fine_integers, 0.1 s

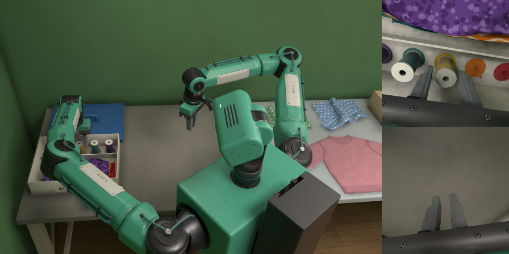R 467 -174 203, 0 0 -100, -33 94 0, 15. L 780 154 54, 1 0 -100, 56 83 0, 40. Base. Camera -329 563 1136, 55 -51 -66, -65 -76 5
46678,-17363,20297,-5242,30948,23,1472,78020,15442,5414,9269,29961,22,3988,0,0,0

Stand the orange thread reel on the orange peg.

46693,-17365,20289,-5242,30948,15,1472,78011,15412,6204,9258,29950,-8,3988,3,-2,-2
